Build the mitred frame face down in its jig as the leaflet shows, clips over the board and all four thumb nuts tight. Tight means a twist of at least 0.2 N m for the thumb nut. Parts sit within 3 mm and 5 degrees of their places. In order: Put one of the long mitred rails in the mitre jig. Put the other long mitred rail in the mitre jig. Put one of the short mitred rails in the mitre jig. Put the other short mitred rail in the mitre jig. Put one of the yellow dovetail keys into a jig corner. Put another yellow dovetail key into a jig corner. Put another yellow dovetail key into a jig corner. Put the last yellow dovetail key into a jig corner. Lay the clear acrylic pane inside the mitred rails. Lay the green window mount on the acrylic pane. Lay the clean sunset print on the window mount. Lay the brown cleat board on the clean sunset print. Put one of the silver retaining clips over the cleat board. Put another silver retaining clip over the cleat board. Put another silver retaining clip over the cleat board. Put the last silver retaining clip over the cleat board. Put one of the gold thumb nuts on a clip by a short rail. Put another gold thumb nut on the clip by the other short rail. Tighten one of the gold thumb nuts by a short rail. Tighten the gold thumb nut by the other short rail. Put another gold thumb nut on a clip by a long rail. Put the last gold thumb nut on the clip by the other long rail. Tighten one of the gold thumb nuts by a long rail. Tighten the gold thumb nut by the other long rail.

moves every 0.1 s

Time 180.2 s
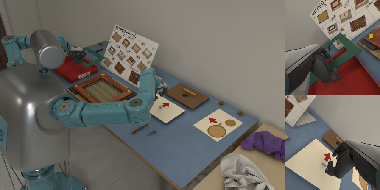C536 R525725556500600500573500569010t518529606i518565608m506543574e497675466 L400724656508599509436512424015t518475607i517434609m506456563e305682633

L537500458e539474514
L537500458500502500500
L538500458500503500500
L537500457
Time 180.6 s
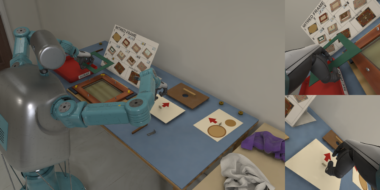C536 R525725556500600500573500569010t518529606i518565608m506543574e498675466 L415724638508599509434512426015t518475607i517434609m506456563e323672639

L536501457500502500500e556478503
L537500458501502500500
L537500458501503499500
L537500457
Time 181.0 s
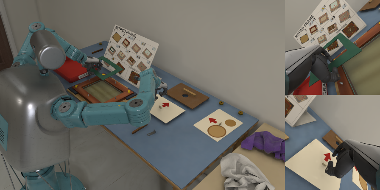C536 R525725556500600500573500569010t518529606i518565608m506543574e498675466 L431725621509599510432513428015t517475607i517434609m506456563e347664639

L533500461500502499500e552489487
L528500468
L519500478500501500500
L509500490500501500500t499498498i501507496m500499499
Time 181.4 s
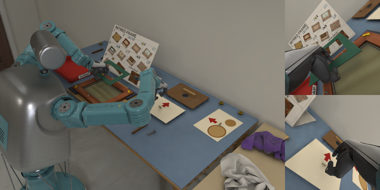C536 R525725556500600500573500569010t518529606i518565608m506543574e498676466 L441725609509599510431513429015t517475607i517434609m506456563e366661634

hold
hold
hold
B499499500
B491496500
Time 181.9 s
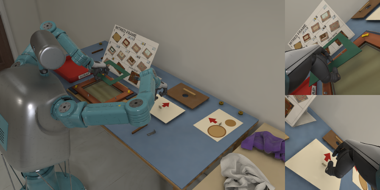C536 R525725556500600500573500569010t518529606i518565608m506543574e498676466 L441725609509599510430514430015t517475607i517434609m506455562e366661633

B478490500
L499498498 B465483500
B457478501
B457478501
